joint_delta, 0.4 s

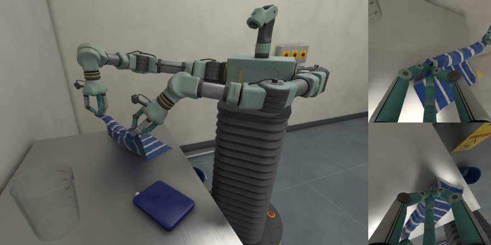R joints 109 71 -97 70 -134 128 -23, 456 -593 131, 0 0 -100, -92 40 0, 0, tips 0 -7 146, 9 6 147, -5 2 146. L joints 90 -19 -84 62 -123 62 -30, 523 -351 123, 29 -64 -72, -24 -77 59, 0, tips 0 8 147, 11 -2 147, -4 -2 147. Torso joints 345. Camera 1023 77 446, -83 -39 -41, -42 91 0

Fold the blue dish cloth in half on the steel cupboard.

R514602493690507500407529t500522485i470482475m529484475 L512535459646437534599534t500474482i466515473m530516473
